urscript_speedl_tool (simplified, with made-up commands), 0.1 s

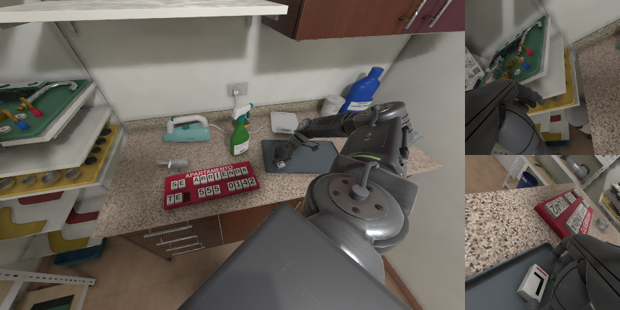R 237 591 473, -1 100 0, -92 0 -39, 32, tips 13 9 91, 13 70 91, 5 37 62, -8 34 55, -18 33 50. L -450 229 183, 0 100 0, 66 0 -75, 81, tips 13 10 103, 18 -89 104, 3 -90 105, -11 -90 102, -24 -88 86. Base. Head -41 48. Camera 1524, 0 75 67, 100 0 0

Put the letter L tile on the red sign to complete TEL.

right: speedl(in_tool([-0.005, 0.010, 0.000, 0.00, 0.00, 0.00]), a=5)
right: rq_move(152)
right: set_thumb([0.000, 0.000, 0.000])
right: set_index([0.000, 0.000, 0.000])
right: set_middle([0.000, 0.000, 0.000])
right: set_ring([0.000, 0.000, 0.000])
right: set_little([0.000, 0.000, 0.000])
left: speedl(in_tool([0.000, 0.000, 0.000, 0.00, 0.00, 0.00]), a=5)
left: rq_move(0)
left: set_thumb([0.000, 0.000, 0.000])
left: set_index([0.000, 0.000, 0.000])
left: set_middle([0.000, 0.000, 0.000])
left: set_ring([0.000, 0.000, 0.000])
left: set_little([0.000, 0.000, 0.000])
set_base([0.000, 0.000, 0.00])
set_head([0.00, 0.00])
